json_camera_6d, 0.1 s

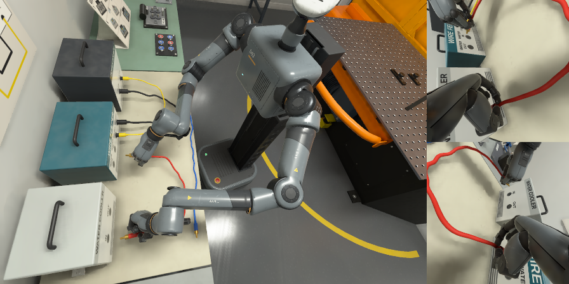R -306 60 839, -59 25 77, -30 82 -49, 0, tips 16 35 107, 24 52 110, 6 45 64, -14 43 56. L -265 327 706, -45 82 35, 64 57 -52, 0, tips 16 -36 107, 24 -52 109, 6 -45 63, -14 -43 56. Base. Camera 1719, 18 -49 -86
{"right": {"position": [-0.306, 0.060, 0.839], "rotation": [0.748, 0.521, 0.411, -0.299, 0.818, -0.492], "gripper": 0.000, "thumb": [0.016, 0.035, 0.107], "index": [0.024, 0.052, 0.110], "middle": [0.006, 0.045, 0.064], "ring": [-0.014, 0.043, 0.056]}, "left": {"position": [-0.265, 0.327, 0.706], "rotation": [0.625, 0.008, 0.781, 0.637, 0.573, -0.516], "gripper": 0.000, "thumb": [0.016, -0.036, 0.107], "index": [0.024, -0.052, 0.109], "middle": [0.006, -0.045, 0.063], "ring": [-0.014, -0.043, 0.056]}, "base": [0.000, 0.000, 0.000]}

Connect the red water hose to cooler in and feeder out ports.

{"right": {"position": [-0.330, 0.085, 0.849], "rotation": [0.760, 0.498, 0.417, -0.268, 0.825, -0.497], "gripper": 0.000, "thumb": [0.020, 0.050, 0.100], "index": [0.023, 0.037, 0.099], "middle": [0.006, 0.045, 0.063], "ring": [-0.013, 0.042, 0.057]}, "left": {"position": [-0.283, 0.337, 0.715], "rotation": [0.649, 0.039, 0.760, 0.606, 0.578, -0.547], "gripper": 0.000, "thumb": [0.020, -0.051, 0.099], "index": [0.023, -0.038, 0.099], "middle": [0.006, -0.044, 0.064], "ring": [-0.013, -0.043, 0.056]}, "base": [0.000, 0.000, 0.000]}
